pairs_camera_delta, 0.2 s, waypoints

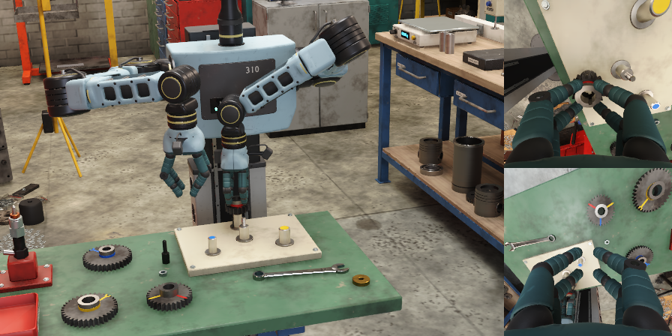R -135 40 1585, 4 94 34, -100 2 6, 14, tips 19 -15 131, 19 15 131, -19 15 131, -19 -15 131. L -37 72 1862, 4 94 34, -6 34 -94, 13, tips 19 15 129, 19 -15 130, -19 -15 130, -19 16 130. Base. Camera 796, -4 -94 -34

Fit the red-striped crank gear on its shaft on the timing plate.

R: position x=+0 y=+0 z=+0 grip=+1 thumb thumb_x=+0 thumb_y=+0 thumb_z=+0 index index_x=+0 index_y=+0 index_z=+0 middle middle_x=+0 middle_y=+1 middle_z=+0 ring ring_x=+0 ring_y=+0 ring_z=+0 | L: position x=+0 y=+3 z=+1 grip=-13 thumb thumb_x=-1 thumb_y=-11 thumb_z=-4 index index_x=+0 index_y=+19 index_z=-9 middle middle_x=+0 middle_y=+20 middle_z=-9 ring ring_x=+0 ring_y=-21 ring_z=-10 | base forward=+0 left=+0 turn_left=+0.0
